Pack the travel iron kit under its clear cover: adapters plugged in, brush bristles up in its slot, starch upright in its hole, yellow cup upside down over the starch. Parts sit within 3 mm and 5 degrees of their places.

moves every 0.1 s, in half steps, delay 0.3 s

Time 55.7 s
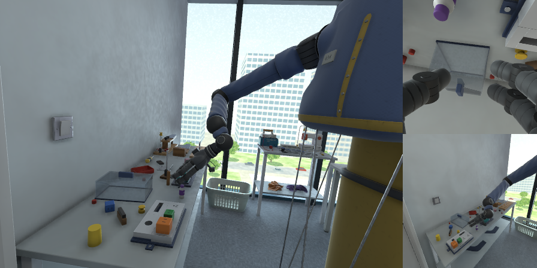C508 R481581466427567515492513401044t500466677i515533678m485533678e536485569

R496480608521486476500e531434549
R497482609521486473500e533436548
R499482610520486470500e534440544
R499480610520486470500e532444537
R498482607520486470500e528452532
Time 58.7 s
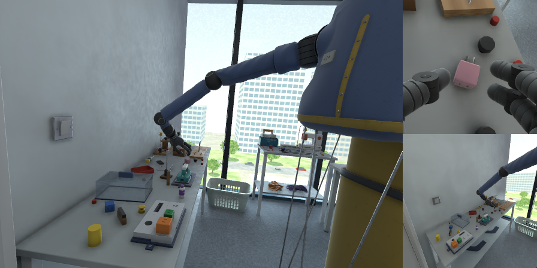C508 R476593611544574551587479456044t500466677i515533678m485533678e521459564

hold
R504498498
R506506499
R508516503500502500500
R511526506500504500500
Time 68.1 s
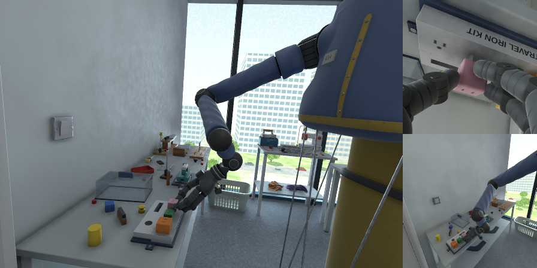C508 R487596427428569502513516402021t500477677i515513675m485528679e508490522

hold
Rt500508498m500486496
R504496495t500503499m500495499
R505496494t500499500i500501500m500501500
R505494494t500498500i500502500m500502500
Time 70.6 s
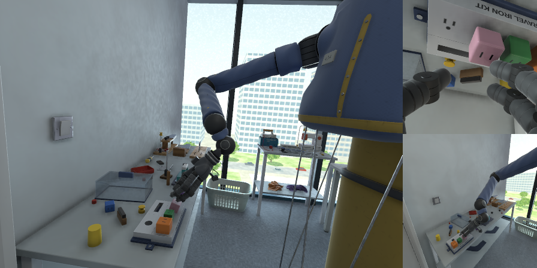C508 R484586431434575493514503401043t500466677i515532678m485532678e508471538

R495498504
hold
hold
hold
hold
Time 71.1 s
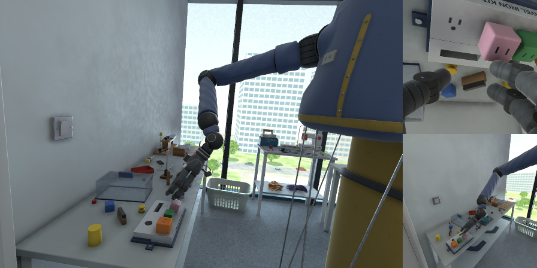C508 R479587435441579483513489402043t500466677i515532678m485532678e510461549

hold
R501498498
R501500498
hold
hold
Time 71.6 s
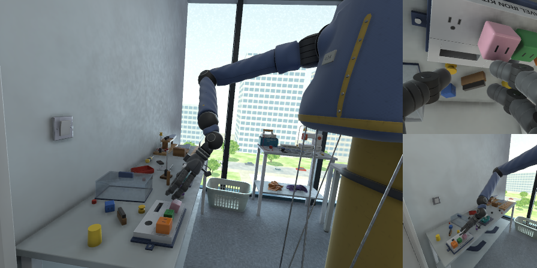C508 R479587435441579483514489402043t500466677i515532678m485532678e511461549

hold
hold
hold
hold
hold
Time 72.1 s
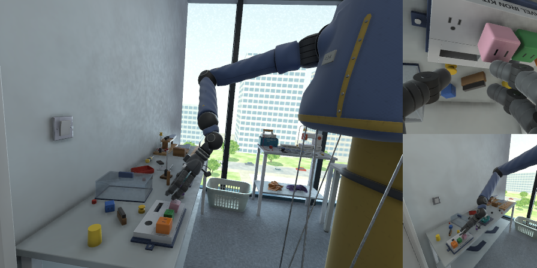C508 R479587435441579483514489402043t500466677i515532678m485532678e511461549

hold
hold
hold
hold
hold
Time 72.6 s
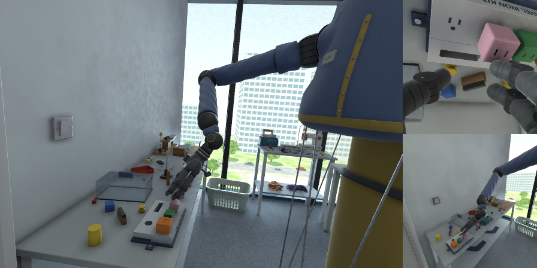C508 R479587435441579483514489402043t500466677i515532678m485532678e511461549

hold
hold
hold
hold
R511494496
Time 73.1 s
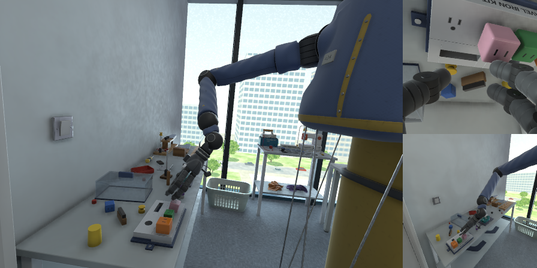C508 R479587435441579483514489402043t500466677i515532678m485532678e511461549

R520494493499500502500e500498503
R520500493
R514508495
R501508498
R492504501
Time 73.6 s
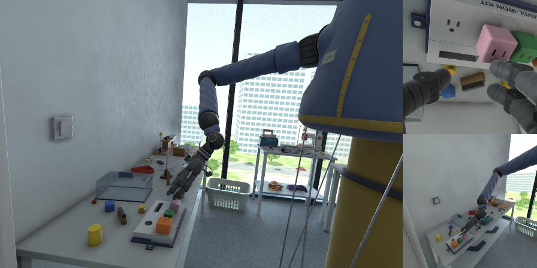C508 R480587434441579482514488402043t500466677i515532678m485532678e511461549

R488504503
R489506504i500500501
R490510503
R493516502
R497524500
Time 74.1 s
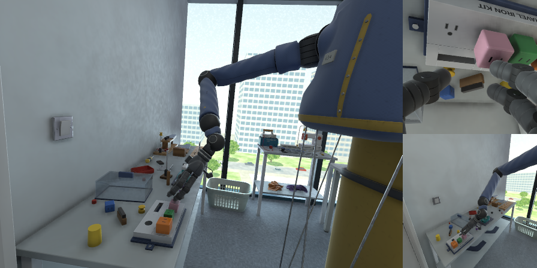C508 R480588434441579482514488402043t500466677i515532677m485532678e511462549

R500526500i500500501
R502532501e496512489
R503534502
R502528507506498499500i500501503e504518498
R504528511e512526507
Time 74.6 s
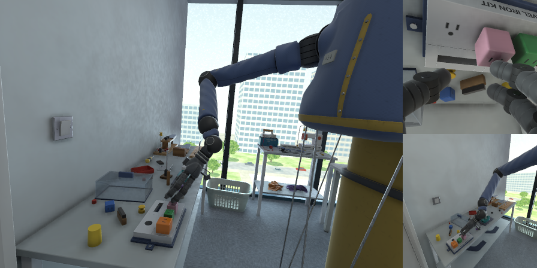C508 R478591434441578481514486402043t500466677i515532677m485532678e511463549

R503528502i500501504e510532500
R502528494e503534490
R502528497i500501505e500528487
R504526505e499518489
R504516508i500504506e496506492
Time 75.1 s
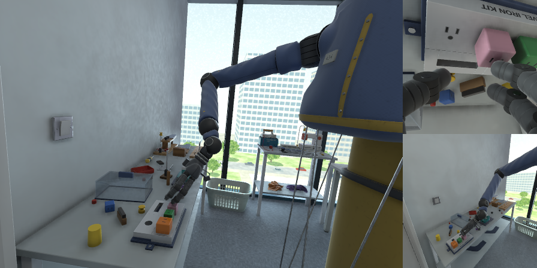C508 R478592434442578479514484402043t500466677i515532676m485532678e513465552

R502508507i500504505
R502508504509500502500i500504504
hold
R501510498i500502502
Ri500501501
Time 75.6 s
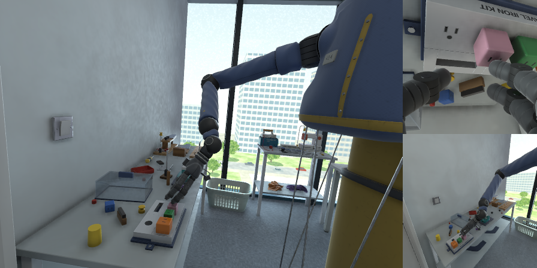C508 R478591435442579479514484402043t500466677i515531679m485532678e515466553

hold
R502508501i500501500
R502490501502500501500i500500499
R503468500498500499500
R501454498i500498499e503476515
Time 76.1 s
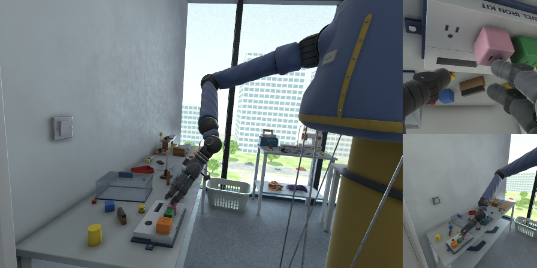C508 R478591434442579480514485402044t500466677i515534680m485532678e514466553

R502460497i500499499e498478509
R504476498502500501500i500499499e499486504
hold
hold
hold
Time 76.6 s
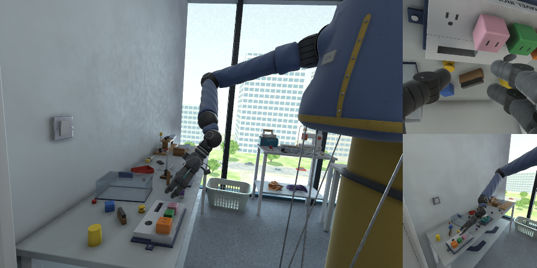C508 R478585435442579479514484402044t500466677i515533679m485532678e515463555

hold
hold
R495494496503494502500
R488490496509488505500
R480484497514480508500
R474478498520474510500
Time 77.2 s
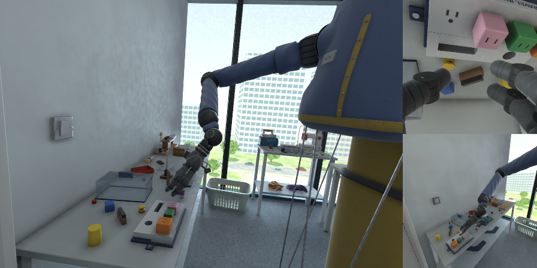C508 R478584435442579479514485402043t500466677i515532678m485532678e515462555

R470476497521470511500
R468476496523470513500e483462489
R470482497524470511500e481462485
R465484496524470511500e485470486
R465490496525472509500e496496495
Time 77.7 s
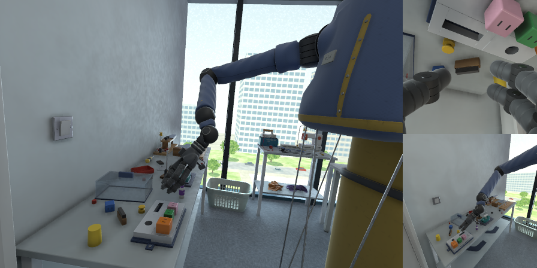C508 R473580434440577479531497405043t500466677i515532678m485532678e512456554

R467494497525474509500e498504496
R467498497527474508500e489496484
R464502498528472509500e479480471
R464504495530472508500e475478463
R464504495531474506500e482494471
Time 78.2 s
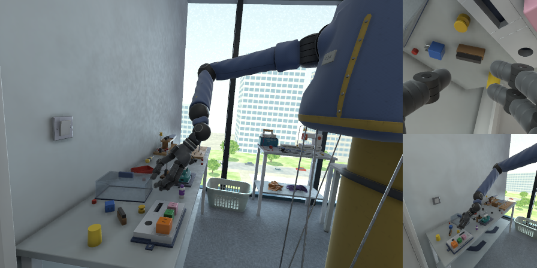C508 R463577434438576479554521419043t500466677i515532678m485532678e509451550

R466506494530476503500e490514480
R467506497530476503500e486506472
R467506497532478502500e474490455
R466506494533478500500e467478442
R466504494534478498500
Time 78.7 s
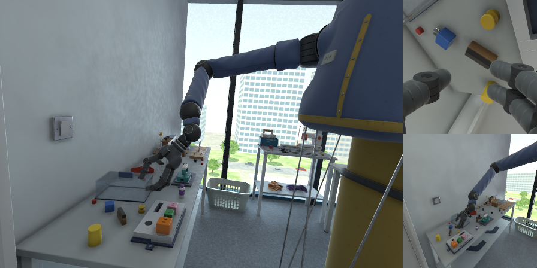C508 R452579433438577484571546446043t500466677i515532678m485532678e504449543

R469504494534480496500
R471504495535482494500
R471504495535482494500
R471504495536482492500
R472504496535482491500
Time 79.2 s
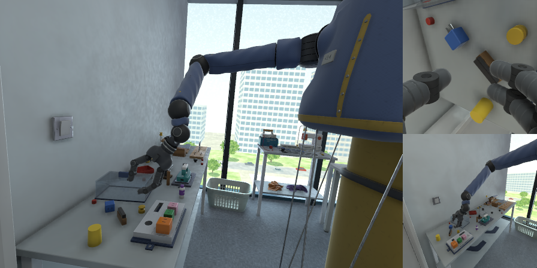C508 R443581433441580494579557478043t500466677i515532678m485532678e497444528

R472504494536482490500e481510433
R472504494536484490500e484520432
R475506493534484488500e486518423
R475508493535484487500
R475508493534484486500
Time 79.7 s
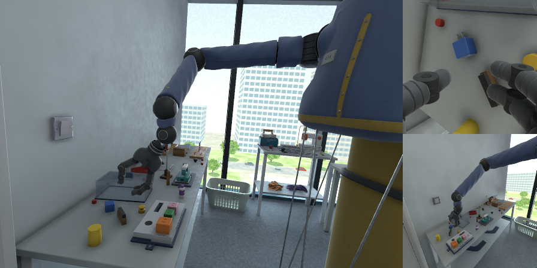C508 R435583432446584510584553511044t500466677i515532678m485532678e491442509

R475508493534484486500
R476508495532484484500
R478510493533484483500
R478512496533486483500
R479512494532486482500
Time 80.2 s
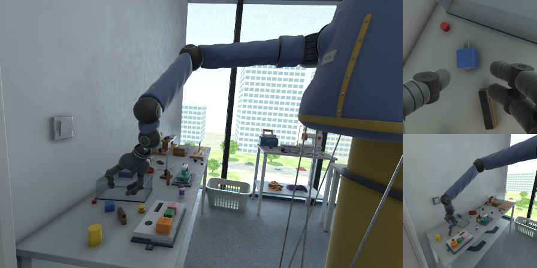C508 R428586432453584526586537535044t500466677i515532678m485532678e488444488

R478512493532486482500
R478512496533486480500
R479514494531486479500
R479512494527488481500
R486508495522490484500
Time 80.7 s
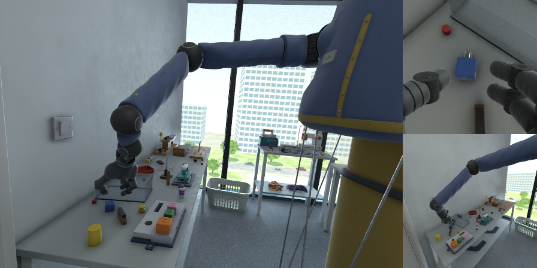C508 R421590431463580546583506556044t500466677i515532678m485532678e488450465

R492504497517494491500
hold
R501498498503498500500
hold
hold
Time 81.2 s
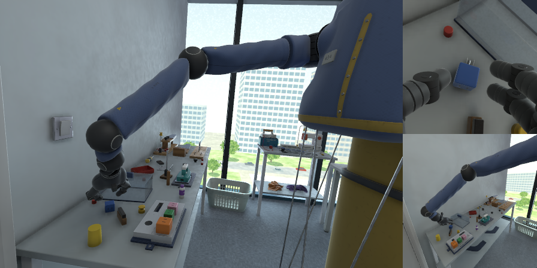C508 R416594431470574561575479562044t500466677i515532678m485532678e494461443

R502506501500502500500
R502518504
R502530507500504500500
R501536508
R498534509500502503500
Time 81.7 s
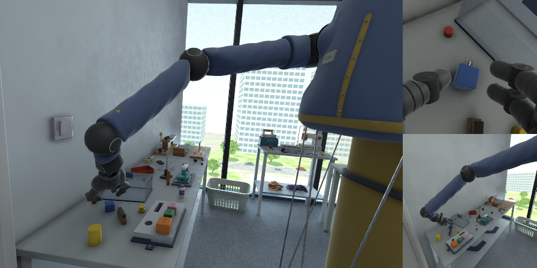C508 R416594431470573561575478562044t500466677i515532678m485532678e494462442

R500526507
R501518506e513538493
R501510506500500500500e511534499
R502506504
hold
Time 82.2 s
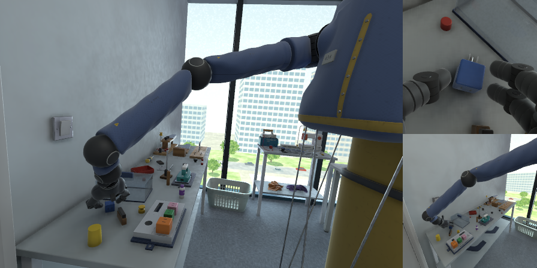C508 R415604433471573562577479560044t500466677i515532678m485532678e498471439

hold
hold
Rt500509500i500491500m500491500
Rt500503499i500498499m500498499
Rt500510497i500493498m500492498
Rt500505500i500495500m500495500
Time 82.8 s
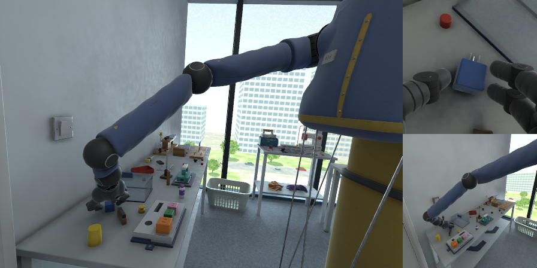C508 R415606434472573562577478560044t500466677i515532678m485532678e498474440

Rt500500501i500497501m500500501
Rt500497501i500497501m500501500
Rt500503499i500499500m500497499
Rt500512496i500493497m500490497
Rt500520493i500488495m500485495
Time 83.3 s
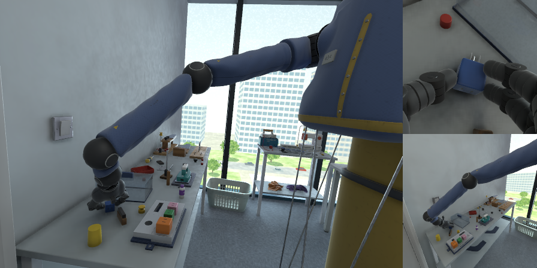C508 R415606434471573562577479560030t500473677i515524678m485527679e498474440

Rt500521492i500486495m500481494
R503490500t500518493i500491497
R503480500m500477493
R503466500t500516494i500498500m500476492
R504452498m500475492
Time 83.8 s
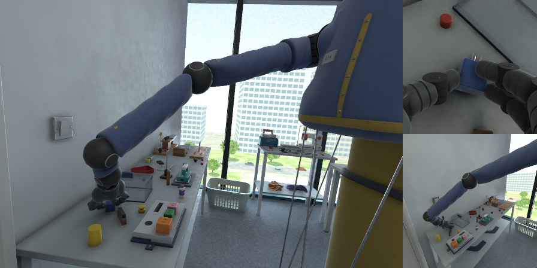C508 R415606434471573562577479560022t500478675i515515675m485528678e498474440

R504450501
R504458501
R503476500t500514495m500476493
R501488498i500501500m500478493
Rt500513495i500502501
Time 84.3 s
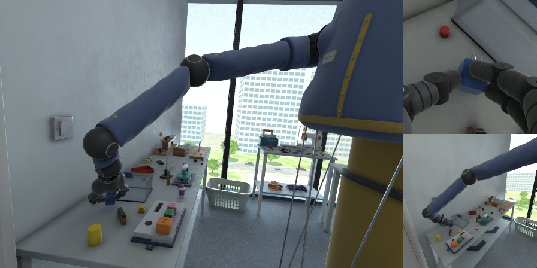C508 R415597434471573562577479561017t500479675i515508673m485529679e495466444

R504496498
Rt500512496
R506494499499502502500
R509492502494502505500i500501500
R516488502486506512500t500512496m500479494
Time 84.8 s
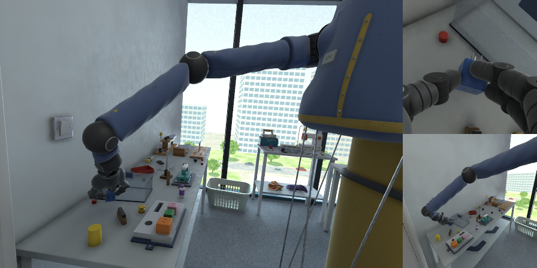C508 R415594434471573562577479561018t500479675i515510674m485529679e494464445

R525484504477510517500m500480494
R529482505473510519500
R531480506470512520500
R533480503470514520500
R532480502468514518500
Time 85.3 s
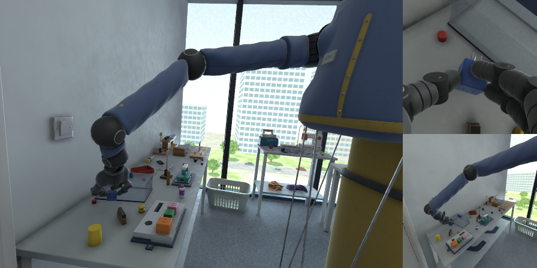C508 R418593434468576556580491559019t500478676i515511674m485528679e491458456

R533482503468514518500
R532482504468514518500
R533486503467514517500
R535488504468516516500
R536488505468516516500
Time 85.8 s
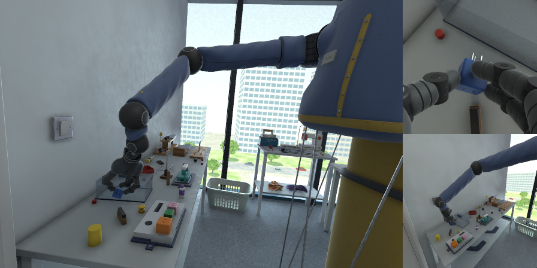C508 R425588435459583538586521547019t500478676i515511674m485528679e488449483

R536490502467516513500
R538492504467516513500e521506584
R538492504467516513500e524508587
R539492502467516513500t500511496i500501501e528514585
R539494502466516512500e532516583
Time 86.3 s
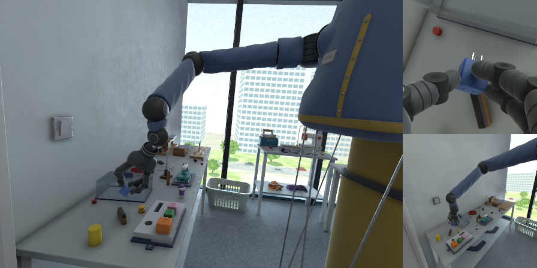C508 R434585436451585520586544525019t500478676i515511674m485528679e491448506

R540496503467518510500
R542496504467518510500
R543496503467518510500
R543494503467520507500
R546494503467520507500t500510497
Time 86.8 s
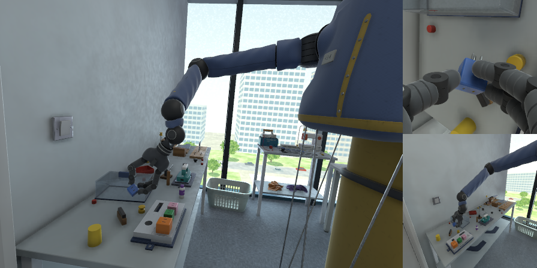C508 R443584437444583503582556495020t500478676i515512675m485528679e497451527

R546494503470522507500
R549496502471524505500
R547496501469524504500e533520546
R552496502472524504500i500501500m500482494
R552494502473526502500t500510497m500483495
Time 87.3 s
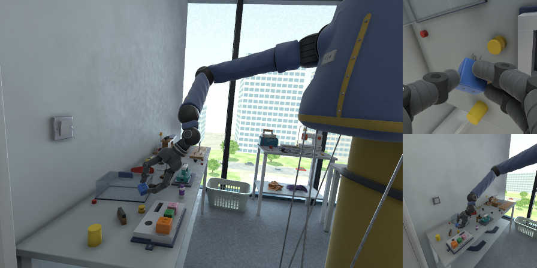C508 R453583438438578492575556466020t500478676i515512675m485528679e507458545

R553496500473528502500t500509497i500502501
R552498502475530503500
R552504502476530502500e524530518
R553506500477530500500e520530513
R551510499479530501500e518532506
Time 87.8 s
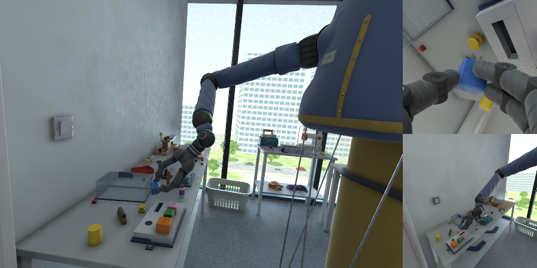C508 R465582439434574488562545436021t500477676i515512675m485528679e515465554

R550516501479532501500
R548520499480532503500t500509497
R548522499480532503500
R540518498483528502500
R530514500489520501500
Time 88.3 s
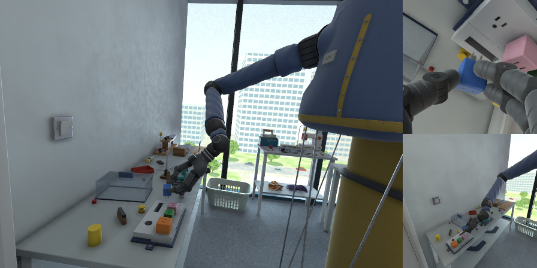C508 R480585440430571493537527411021t500477677i515514676m485528679e521476557

R520506497493512502500
hold
hold
hold
R503498500
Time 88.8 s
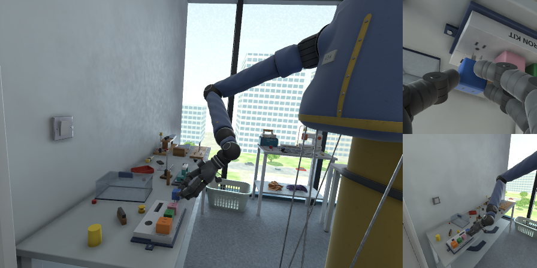C508 R489590441428570499517515403021t500477677i515514676m485528679e519480552

R501500498
R501506496502502501500
R502510494503504502500
R504514495504504501500
R502516497
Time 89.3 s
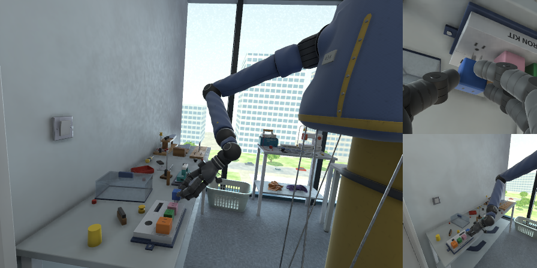C508 R488590441428570499516515402021t500477677i515514676m485528679e519480551

R503516500502502501500
R501508498
R502506497
R501504498
R503504500
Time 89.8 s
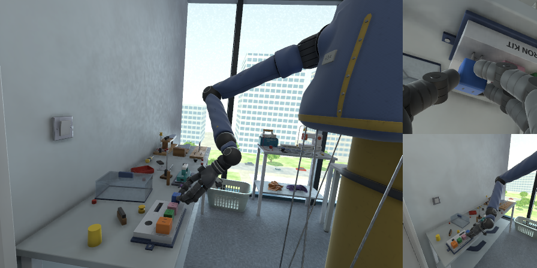C508 R488595440428569502513517402021t500477677i515514676m485528679e518483548

hold
hold
hold
Rt500504499m500491498
R502500497t500501500m500499500
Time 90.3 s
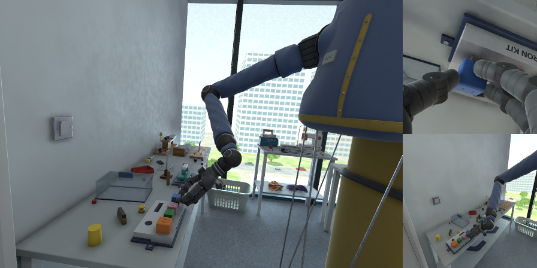C508 R489596440427569503513518402021t500477677i515514676m485528679e516482546

Rt500499500i500502500m500502500
Rt500498500i500503500m500503500
Rt500496500i500505500m500504500
R504496498t500492500i500513501m500508500
R504490498t500492500i500514502m500510500
R502480497t500495500i500511502m500510500
